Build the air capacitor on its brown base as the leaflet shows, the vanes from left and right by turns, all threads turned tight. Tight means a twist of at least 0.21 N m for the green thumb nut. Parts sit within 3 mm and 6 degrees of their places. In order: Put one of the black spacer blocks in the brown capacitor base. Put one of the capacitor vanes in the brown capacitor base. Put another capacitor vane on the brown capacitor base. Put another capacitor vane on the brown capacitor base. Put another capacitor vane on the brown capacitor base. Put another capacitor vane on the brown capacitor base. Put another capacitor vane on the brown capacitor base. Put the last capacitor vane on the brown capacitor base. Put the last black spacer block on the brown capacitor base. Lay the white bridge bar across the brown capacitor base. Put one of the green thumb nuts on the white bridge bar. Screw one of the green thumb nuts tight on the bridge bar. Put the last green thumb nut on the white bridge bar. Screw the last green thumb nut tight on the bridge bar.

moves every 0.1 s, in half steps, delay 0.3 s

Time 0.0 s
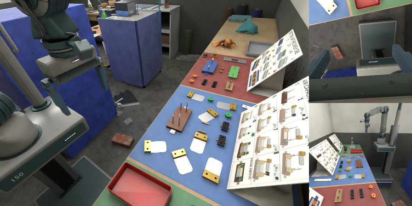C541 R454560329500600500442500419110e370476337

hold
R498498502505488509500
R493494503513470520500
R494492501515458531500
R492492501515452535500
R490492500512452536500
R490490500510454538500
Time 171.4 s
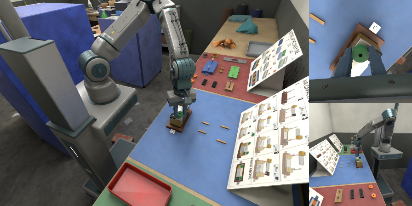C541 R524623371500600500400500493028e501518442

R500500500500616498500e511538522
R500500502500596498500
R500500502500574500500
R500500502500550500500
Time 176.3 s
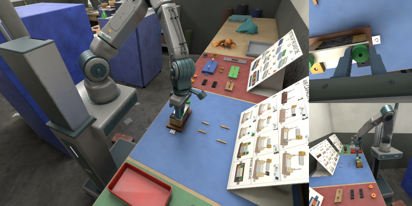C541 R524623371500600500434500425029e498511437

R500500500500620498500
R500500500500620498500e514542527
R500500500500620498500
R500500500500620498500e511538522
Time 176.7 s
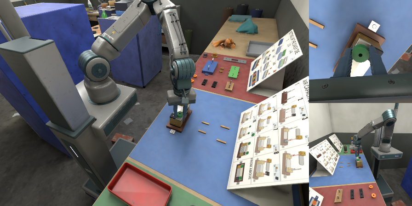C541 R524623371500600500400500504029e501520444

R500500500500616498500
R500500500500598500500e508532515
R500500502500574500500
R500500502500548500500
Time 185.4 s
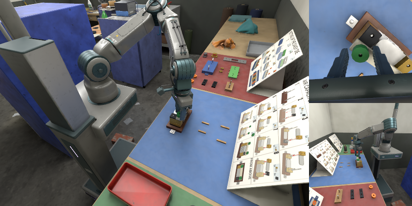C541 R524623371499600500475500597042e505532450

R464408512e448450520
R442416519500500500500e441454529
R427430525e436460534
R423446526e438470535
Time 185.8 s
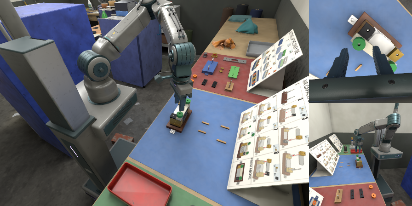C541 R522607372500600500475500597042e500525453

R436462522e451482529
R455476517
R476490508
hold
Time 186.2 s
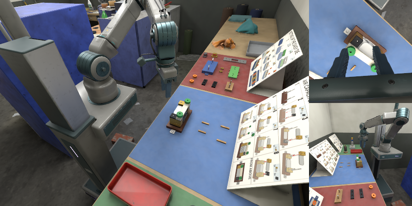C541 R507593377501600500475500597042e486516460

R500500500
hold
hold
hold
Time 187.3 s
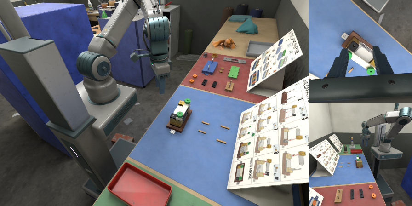C541 R503591379500600500475500597042e482515462

done
